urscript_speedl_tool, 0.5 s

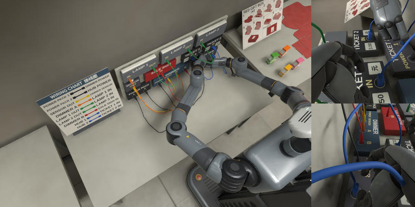R 360 1222 900, -45 55 70, -89 -24 -38, 15, tips 17 25 108, 26 68 109, 6 44 75, -13 40 67. L 239 1090 822, -38 55 74, -79 22 -57, 15, tips 18 -25 108, 26 -68 109, 6 -44 75, -13 -40 67. Base. Camera 1279, 0 90 43, 100 0 0

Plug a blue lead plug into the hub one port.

speedl(in_tool([-0.026, 0.005, -0.069, -0.05, 0.08, -0.04]), a=5) # right
rq_move(215) # right
set_thumb([0.000, 0.000, 0.000]) # right
set_index([0.000, 0.000, 0.000]) # right
set_middle([0.000, 0.000, 0.000]) # right
set_ring([0.000, 0.000, 0.000]) # right
speedl(in_tool([0.000, 0.001, 0.000, 0.00, 0.00, 0.00]), a=5) # left
rq_move(215) # left
set_thumb([0.000, 0.000, 0.000]) # left
set_index([0.000, 0.000, 0.000]) # left
set_middle([0.000, 0.000, 0.000]) # left
set_ring([0.000, 0.000, 0.000]) # left
set_base([0.000, 0.000, 0.000])
